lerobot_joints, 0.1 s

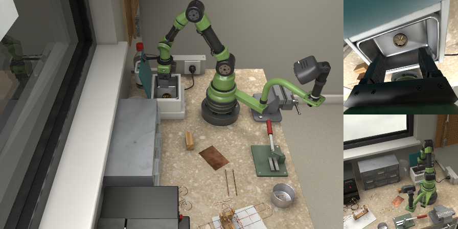R joints 57 26 124 -8 34 -13, 141 -216 156, 1 0 -100, -80 -60 -1, 68. Camera 940 654 1073, -50 -52 -69, -71 70 -1
{"j1.pos": 57.1, "j2.pos": 26.2, "j3.pos": 124.1, "j4.pos": -7.8, "j5.pos": 34.0, "j6.pos": -13.2, "grip.pos": 72}

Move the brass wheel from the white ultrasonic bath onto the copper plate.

{"j1.pos": 57.0, "j2.pos": 34.3, "j3.pos": 125.9, "j4.pos": -5.9, "j5.pos": 22.9, "j6.pos": -11.0, "grip.pos": 72}
